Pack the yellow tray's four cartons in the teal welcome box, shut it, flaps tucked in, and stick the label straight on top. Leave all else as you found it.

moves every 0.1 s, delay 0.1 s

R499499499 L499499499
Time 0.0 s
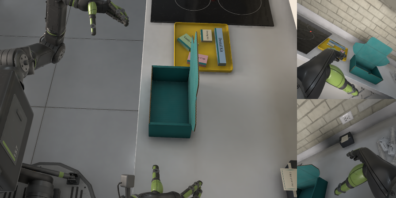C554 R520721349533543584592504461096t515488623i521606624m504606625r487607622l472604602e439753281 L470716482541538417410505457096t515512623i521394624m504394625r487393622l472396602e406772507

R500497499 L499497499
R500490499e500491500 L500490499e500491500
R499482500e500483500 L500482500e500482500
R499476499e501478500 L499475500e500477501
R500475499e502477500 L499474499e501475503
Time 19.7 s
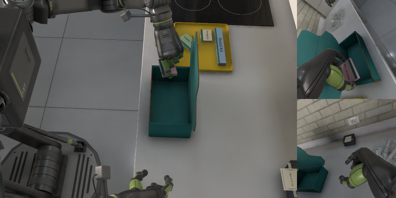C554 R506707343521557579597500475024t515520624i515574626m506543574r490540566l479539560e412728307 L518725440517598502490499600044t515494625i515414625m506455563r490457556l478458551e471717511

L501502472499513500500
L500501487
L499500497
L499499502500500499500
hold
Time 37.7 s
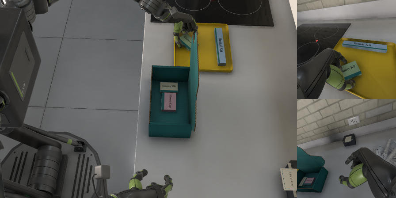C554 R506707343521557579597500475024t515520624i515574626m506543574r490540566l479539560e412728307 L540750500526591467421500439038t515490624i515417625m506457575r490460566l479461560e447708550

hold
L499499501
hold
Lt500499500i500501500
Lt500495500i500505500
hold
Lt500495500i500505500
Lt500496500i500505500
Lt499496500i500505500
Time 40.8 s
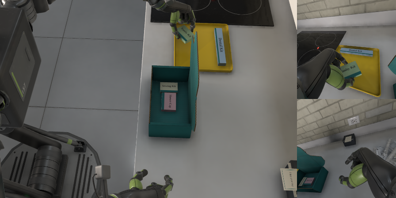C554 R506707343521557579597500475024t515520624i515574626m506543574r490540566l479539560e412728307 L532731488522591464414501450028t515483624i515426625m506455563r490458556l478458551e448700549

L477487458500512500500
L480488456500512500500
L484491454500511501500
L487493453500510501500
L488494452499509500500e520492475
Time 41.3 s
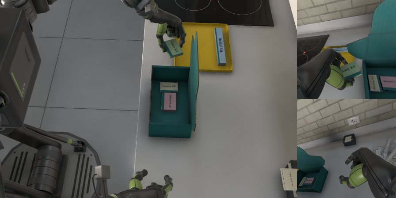C554 R506707343521557579597500475024t515520624i515574626m506543574r490540566l479539560e412728307 L522725464513591460405500469028t515483624i515426625m506455563r490458556l478458551e456698540

L490495452499508500500
L492497451500509500500
L493500451500509500500
L496505452499509500500
L499509453499509500500e516504468
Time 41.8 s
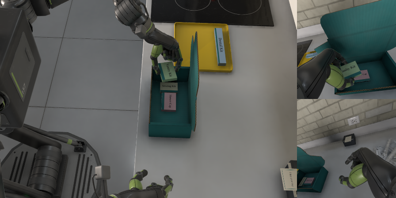C554 R506707343521557579597500475024t515520624i515574626m506543574r490540566l479539560e412728307 L517725436506591459401500485028t515483624i515426625m506455563r490458556l478458551e467697523

L502515455499510500500e514506468
L504519456500511499500e512509468
L504528464500509499500e510515471
L502537476499506500500e505520482
L501536489499503500500
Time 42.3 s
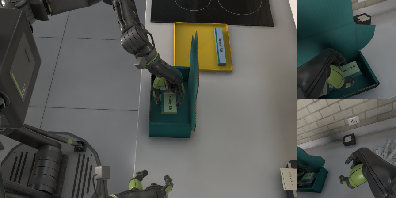C554 R506707343521557579597500475024t515520624i515574626m506543574r490540566l479539560e412727307 L518736413498591458400500503028t515483624i515426625m506455563r490458556l478458551e473703508

L500531498
L499521501
L498515502
L499509501
hold
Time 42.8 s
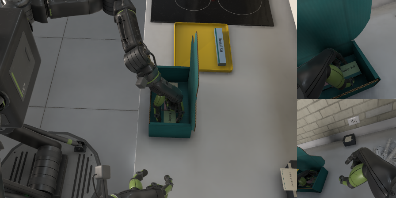C554 R506707343521557579597500475024t515520624i515574626m506543574r490540566l479539560e412727307 L519750411498591458400500505028t515483624i515426625m506455563r490458556l478458551e473710508

hold
Lt501490499r500499500
Lt500495500i500505500
Lt500501500i500499500r500501500
Lt500502500i500498500r500501500
Lt500504500i500496500
Lt500505500i500494500m500501503r500501502l500501502
Lt500503500m500500506r500501503l500501503
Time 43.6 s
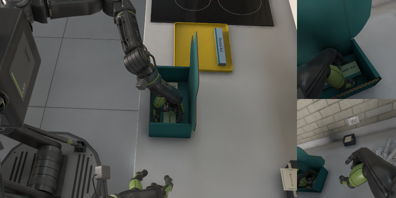C554 R506707343521557579597500475024t515520624i515574626m506543574r490540566l479539560e412727307 L519751411498591458400500505033t515487624i515422625m506455563r490458556l478458551e473710507

Lt500501500m500500506r500501507l501502506
Lt500497500i500501500m500500508l501502505
L499489501t500494500i500510500r500500506l501501505
L499474501
L499461506t500496500i500505500
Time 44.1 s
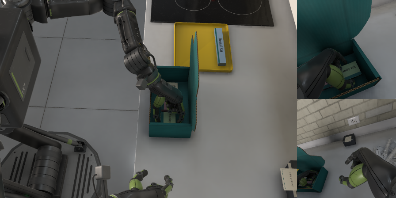C554 R506707343521557579597500475024t515520624i515574626m506543574r490540566l479539560e412727307 L519748411498591458400500505030t515485624i515424625m506456574r490460565l479461559e473708507

L497454513501500500500t500496500i500503500e498473508
L495457524502500500500
L493464536503500500500t500496500
L494472545503500500500t500498500i501504500
L495477549503500500500t500493499i501508499m500500498r500500498l500500498
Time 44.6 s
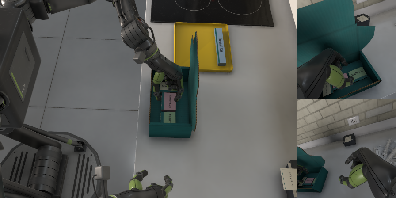C554 R506707343521557579597500475024t515520624i515574626m506543574r490540566l479539560e412727307 L517727423498592461400500504022t515480624i515429625m506456574r490460566l479461559e469696519

L496484551t500499500i500499500m500500501r500500501l500500501e481493537
L499491552502500500500m500500501r500500501l500500501e479498537
L502499552e477503536
L504504552
L507507553501500500500
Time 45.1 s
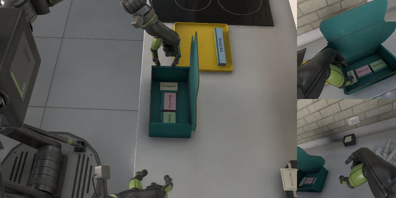C554 R506707343521557579597500475024t515520624i515574626m506543574r490540566l479539560e412728307 L517722451499593464400500504020t515478624i515429625m506456574r490460566l479461560e457697539

L509509552
L516510548502500500500
L525511543503500500500
L534512535504500500500
L541513528505499500500e510500490
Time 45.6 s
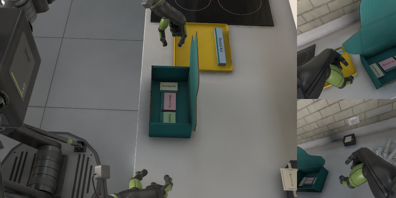C554 R506707343521557579597500475024t515520624i515574626m506543574r490540566l479539560e412728307 L527728477499594467400500504021t515478624i515429625m506456574r490460566l479461560e450701547

L544513521505499500500
L547511517505499499500
L547512516505500499500
L548512516506500499500
L545511514505499499500
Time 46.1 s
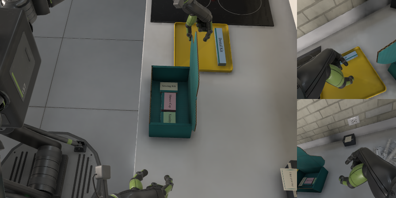C554 R506707343521557579597500475024t515520624i515574626m506543574r490540566l479539560e412728307 L552735488498597476400499504021t515478624i515429625m506456575r490460566l479461560e462702533

L539510512505499499500
L533510511504499499500
L521515507503500499500
L510521503
L503515501
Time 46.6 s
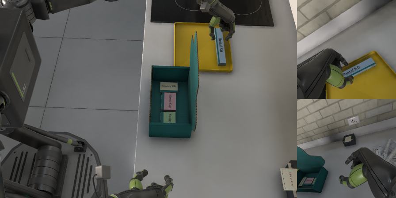C554 R506707343521557579597500475024t515520624i515574626m506543574r490540566l479539560e412728307 L569744494498598482400499503021t515478624i515428625m506456575r490460566l479461560e471704515

L500505500500499499500
hold
hold
hold
L498500500
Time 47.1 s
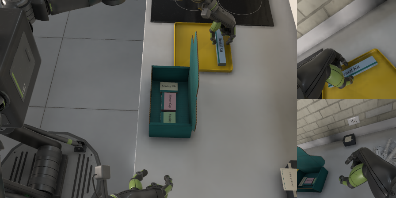C554 R506707343521557579597500475024t515520624i515574626m506543574r490540566l479539560e412728307 L570746494499598482400500503021t515478624i515428625m506456575r490460566l479461560e471705515

L497503500
L497504501
L498504501
L499504500
L499504500
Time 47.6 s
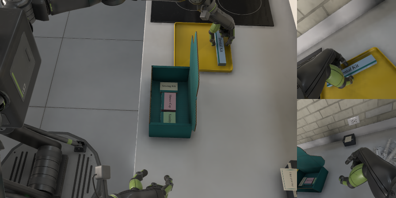C554 R506707343521557579597500475024t515520624i515574626m506543574r490540566l479539560e412728307 L570749494499598482400500503021t515478624i515428625m506456575r490460566l479461560e471706516

L499503501
L498503501
L498503500
L499503501
L499503501
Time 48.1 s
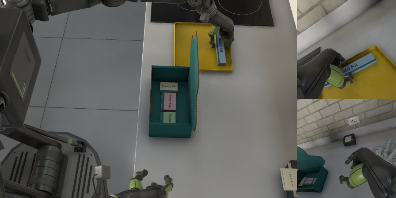C554 R506707343521557579597500475024t515520624i515574626m506543574r490540566l479539560e412728307 L570751494499598482400500503021t515478624i515429625m506456575r490460566l479461560e471707516

L498499501
hold
hold
L499499501
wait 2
Lt500495500i500505500
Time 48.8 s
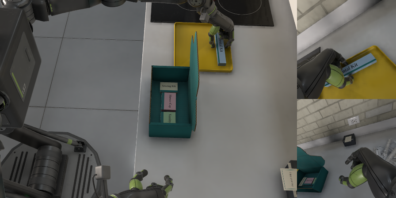C554 R506707343521557579597500475024t515520624i515574626m506543574r490540566l479539560e412728307 L569751494499598482400500503021t515478624i515429625m506456575r490460566l479461560e471707516

hold
Lt500495500i500505500
Lt500496500i500505500
Lt499500500i500502500
Lt500496499i501506499m500500499r500500499l500500499
Lt500491497i501509497m500500497r500500497l501500497
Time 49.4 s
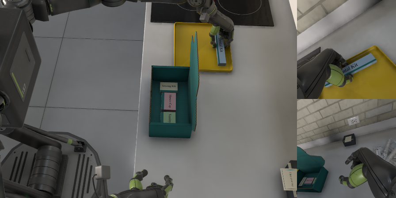C554 R506707343521557579597500475024t515520624i515574626m506543574r490540566l479539560e412728307 L570751494499598482400500503014t515474625i515433626m506456574r490460566l479461560e471707516

Lt501490497i501510497
L499498501t501489497i501510497m500500497r500500497l501500497
L499494501t501489498m500500497r500500497
L499488501m500500497r500500497l500500498
L498483500m500500497r500500497l500500498
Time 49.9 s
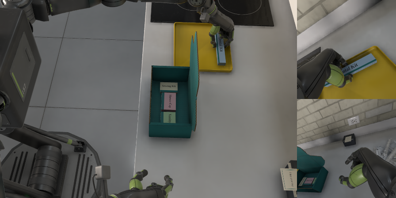C554 R506707343521557579597500475024t515520624i515574626m506543574r490540566l479539560e412728307 L570749494499598482400500503012t515473624i515435625m507456570r490460562l479461556e471706516

L498479500
L499478501m500500497r500499497l500499498
L499481501
L499489501m500500497r500499498l500499498
hold
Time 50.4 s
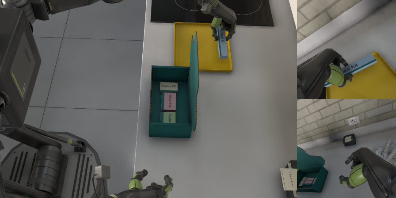C554 R506707343521557579597500475024t515520624i515574626m506543574r490540566l479539560e412728307 L570740494499598482400500503012t515473624i515435625m507456566r490459558l479460553e471702515

Lm500499498r500499499l500499499
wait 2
Lm500500499r499499499
L498499501
hold
L498500501
hold
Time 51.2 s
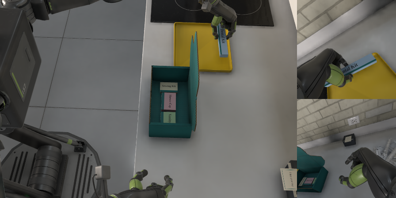C554 R506707343521557579597500475024t515520624i515574626m506543574r490540566l479539560e412728307 L570740494499598482400500503013t515473624i515435625m507455562r490457556l478459551e471702515

L498499501
L498498501
L493490499
L484478495
L473471491
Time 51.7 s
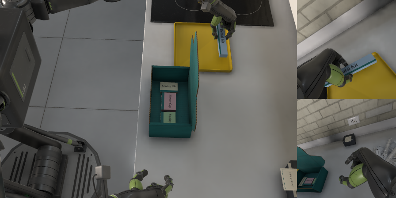C554 R506707343521557579597500475024t515520624i515574626m506543574r490540566l479539560e412728307 L568737493499598483400500503013t515473624i515435625m507455562r489457556l478459551e469701520

L462472486e482489534
L455474484500501500500
L454475482
L454477481
L454479480499501501500
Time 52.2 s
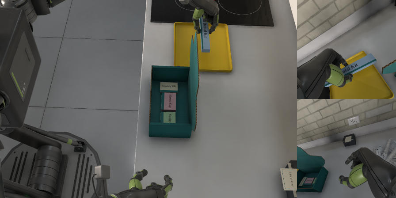C554 R506707343521557579597500475024t515520624i515574626m506543574r490540566l479539560e412728307 L546723485500599483400501503013t515473624i515435625m507455562r489457556l478459551e459696536

L453481479
L453483478
L457488472500502500500e495491504
L462495464e502491496
L473504457e511496486
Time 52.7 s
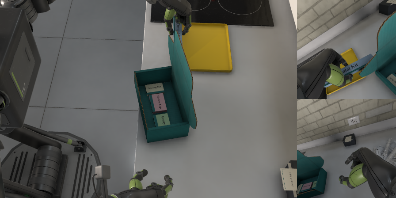C554 R506707343521557579597500475024t515520624i515574626m506543574r490540566l479539560e412728307 L522715472500599483400501505012t515472624i515434625m507455562r489457556l478459551e456692540

L486513453e519498475
L496520452
L501522452
L502523453
L503523453
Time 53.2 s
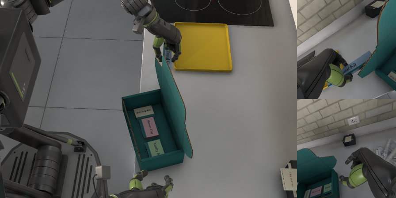C554 R506707343521557579597500475024t515520624i515574626m506543574r490540566l479539560e412728307 L518725446499599483400500505012t515472624i515434625m507455562r489457556l478459551e467694524

L503527458e516509465
L502531464e512511470
L501532478
L500530492
L499523500
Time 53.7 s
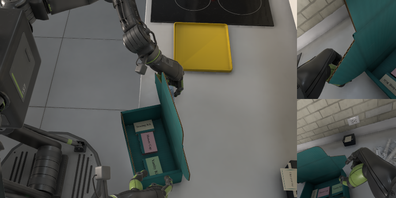C554 R506707343521557579597500475024t515520624i515574626m506543574r490540566l479539560e412728307 L519741427499599483400500505012t515472624i515434625m507455562r489457556l478459551e472701511

L498517502
L499509502
L499503501
hold
hold
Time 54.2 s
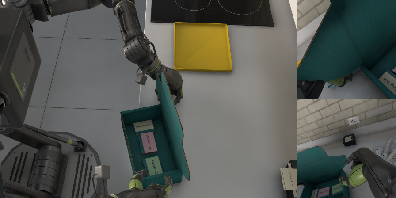C554 R506707343521557579597500475024t515520624i515574626m506543574r490540566l479539560e412728307 L519748427499599483400500505012t516472624i515434625m507455562r489457556l478459551e472704511

hold
hold
hold
L500498501
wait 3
R495505502500503500500t500493500i500506500 L499499509
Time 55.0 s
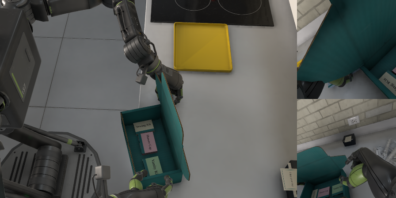C554 R506707343521557579597500475024t515520624i515574626m506543574r490540566l479539560e412728307 L519747427499599483400500505012t516472624i515435625m507455562r489457556l478459551e472704511

R491512502500506500500 L498498516
R487516503500508500500 L497498519
R486517503500509500500 L497497520
R486518504500509500500 L498495523e493496519
R487519504500509500500 L499492527e491495521
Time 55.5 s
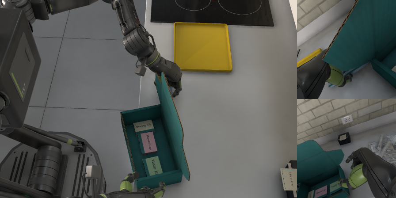C554 R500716344532557576592500461034t515513624i515580626m506543574r490540566l479539560e399731306 L519746437499599483400500505012t515472624i515434625m507455562r489457556l478459551e469703520

R487519504500509500500 L499489531e488494525
R488519505500509500500 L499487534
R489518506500509500500 L499484535
R489519508500508500500 L497484534
R490520509500508500500 L492481531
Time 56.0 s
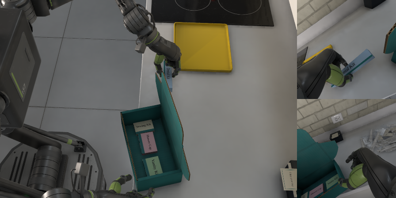C554 R495727347545556569584500446034t515513624i515580626m506543574r490540566l479539560e390742310 L518739455500599483400501505012t515472624i515434625m507455562r489457556l478459551e461701534

R492520509500509500500 L486477527
R493519509500509500500 L479473519
R493519510500509500500 L473472511
R494519511500509500500 L470475500e492485507
R495518511500509500500 L470481492
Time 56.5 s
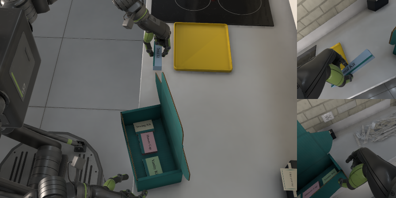C554 R492738351556556561573500432034t515513624i515580626m506543574r490540566l479539560e385753318 L507726463500599483400501505012t515472624i515434625m507455562r489457556l478459551e454695543

R497515508500507500500 L473487486
R498510506500505500500 L478492485
R498505504 L488496491
hold
hold
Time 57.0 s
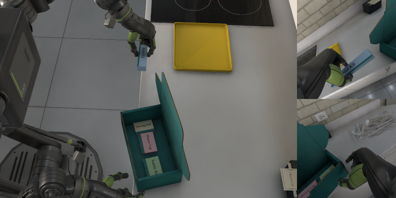C554 R491743354561556556568500426034t515513624i515580626m506543574r490540566l479539560e384758322 L498723457500599483400501505012t515472624i515434625m507455562r489457556l478459551e455692541

hold
R500499500
L499499500
L499499499
L499499499
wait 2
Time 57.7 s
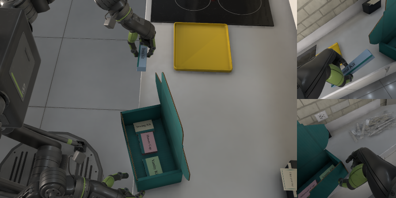C554 R492743354561556556568500426034t515513624i515580626m506543574r490540566l479539560e384758322 L498723457499599483400500506012t515472624i515434625m507455562r489457556l478459551e456692540

R502498505
R506498510e511500499
R507498512e512500499
R506499512
R505498514
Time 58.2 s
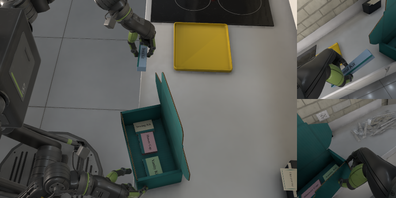C554 R494743358561556556568500426034t515513624i515581626m506543574r490540566l479539560e389759322 L498723457499599483400500506012t515472624i515434625m507455562r489457556l478459551e456692540

R504498516500501499500
R502499516500503500500
R502499516500503500500
R502499517500502500500
R502499517500502500500
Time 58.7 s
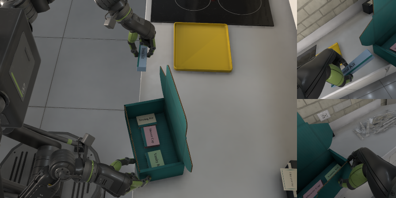C554 R496743366563556553565500424035t515513624i515581626m506543574r490540566l479539560e397763327 L498723457499599483400500506012t515472624i515434625m507455562r489457556l478459551e456692540

R502499516500503500500
R502498515500503500500
R501498510 L499499500
Ri501499499
hold
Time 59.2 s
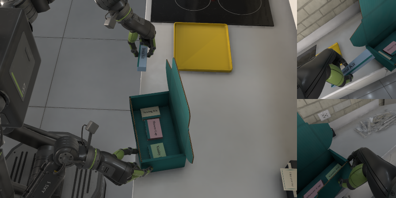C554 R498743372565556551562500421035t515513624i515581625m506543574r490540566l479539560e403766332 L498723457499599483400500505012t515472624i515434625m507455562r489457556l478459551e456692540

Ri500499500 L499499500
hold
hold
R501500510500502500500
R503500519500504500500e519507516
R504499524500504500500i500500501
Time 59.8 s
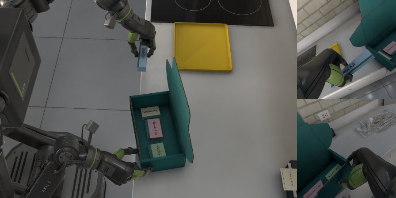C554 R498743374566556550560500420035t515513624i515581625m506543574r490540566l479539560e407768335 L498723457500599483400500506012t515472624i515434625m507455562r489457556l478459551e456692540

R504499525500504500500i500499500
R504499524500504500500i500499500
R504499523500504500500
R503498522500504500500
R503498522500504500500e517503521
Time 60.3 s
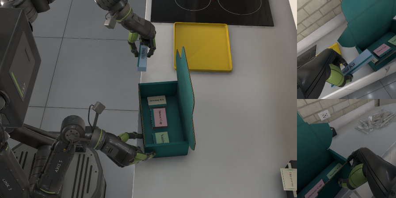C554 R501743387570556544554500416035t515512624i515581626m506543574r490540566l479539560e418772349 L498723457499599483400500505012t515472624i515434625m507455562r489457556l478459551e456692540

R503499521500504500500e516502520 Lt500490498
R503499521500503500500
R503499521500503500500
R503498520500504499500
R503499519500504500500
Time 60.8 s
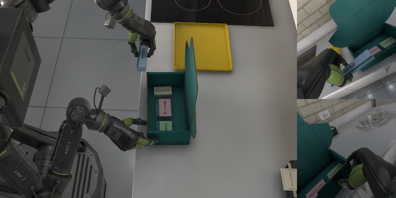C554 R503743398573556539547500412035t515512624i515581626m506543574r490540566l479539560e426773361 L498723457499599483400500506013t515472624i515435625m507455562r489457556l478459551e456692540

R502498517500503500500i501499499
R499495504
R496492491e502497493
R494491484e501497488
R493491483i499501501e500498489
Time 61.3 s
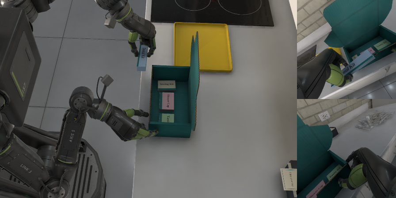C554 R503741401574556536544499410034t515512624i516580625m506543574r490540566l479539560e428772363 L498723457499599483400500506013t515472624i515435625m507455562r489457556l478459551e456692540

R494491485e500498491
R495491487
R497495492
R498498497
hold
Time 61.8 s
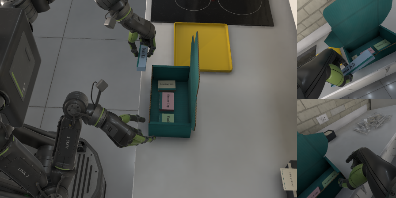C554 R501738394574556536544500410035t515512624i515581626m506543574r490540566l479539560e428771360 L498723457499599483400500505013t515472624i515435625m507455562r489457556l478459551e456692540

hold
R500492493500496500500t500506501i500494500 L507497487506500500500
R500484486500491500500t500512501i500488500 L515494474512500499500
R501477479501487500500t500504500i500494500 L519492466516500499500
R503474477500485500500t500510498i501490498m500500499r500500499l500500499 L519492465517500499500e523476445
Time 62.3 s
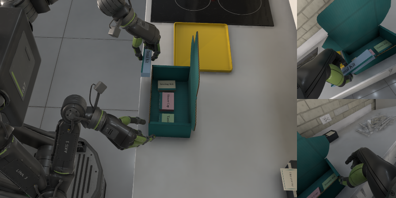C554 R501732390569556545554500416022t515521625i515572626m506543574r490540566l479539560e429769354 L503721449500600498400500506013t515472624i515435625m507455562r489457556l478459551e464687526

R508473479500484500500t500504500i500496500m500500501r500500499 L519495466515500498500
R515474482500483500500t500503500m500500501r499500500 L520498468512500498500
R522477486500484500500t500505499i500494499m499500500r499500500 L520503471508500499500
R526479488500484500500t500501500i500499500m500501500r500500501 L519508474504500499500
R528480490500484500500i500501500 L516515478
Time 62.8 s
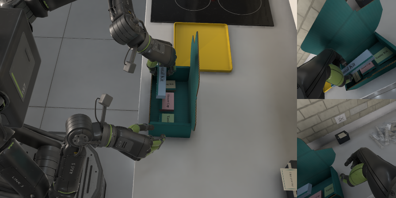C554 R510719381552557564577500436012t515527624i515565625m506543574r490540566l478539559e435759344 L515722432501598518400500506013t515472624i515435625m507455562r489457556l478459551e472681500

R529480491500485500500 L513520483
R530481494500485499500t500499500 L508524490
R531482496499484499500m500499500 L504527496
R531485500499485500500 L501529499e503513498
R529487503500486500500 L499528501
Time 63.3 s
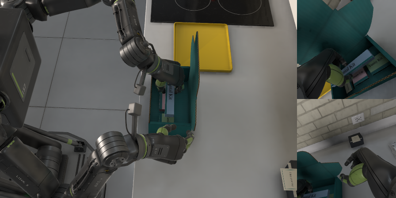C554 R527709377531557576592500462015t515525624i515568625m507543574r490540566l478539559e446746342 L519736426501598518400500505013t515472624i515435625m507455562r489457556l478459551e474689495

R523490504500489500500 L499524501t501489497
R516493503499492500500 L499518502
R507496502 L499514501
R501498501500499499500 L499511501
hold
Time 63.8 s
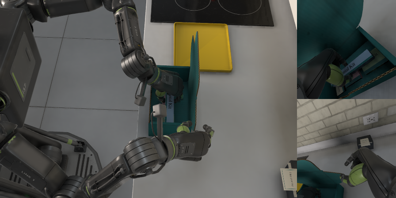C554 R534706378521557579597500475015t515525624i515568625m507543574r490540566l478539559e452739344 L519747426501598517400500505012t515472624i515434625m507455562r489457556l478459551e475694495

R499499502 L499501501
L499499501
hold
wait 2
L499498502
hold
